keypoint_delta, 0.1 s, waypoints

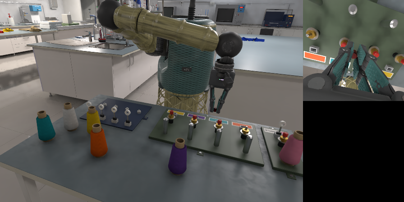R 259 323 651, -1 100 1, -94 -1 35, 11. Camera 455, 1 43 90, 100 -3 0

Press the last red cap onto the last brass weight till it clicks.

R617527464491500503511500496
